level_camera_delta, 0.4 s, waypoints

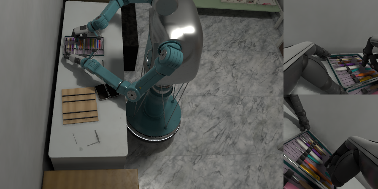R -241 1392 1356, -28 96 6, -96 -27 -8, 0, tips 21 44 81, 17 48 125, 6 43 75. L -232 1399 1240, -10 57 81, 99 8 6, 96, tips 15 12 123, 21 -106 124, 4 -106 126. Base. Camera 1598, 10 82 57, 99 -13 0

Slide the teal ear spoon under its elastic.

R502511487t500500499i500499500m500500500 L500500500t500500500m500500500 B500500500
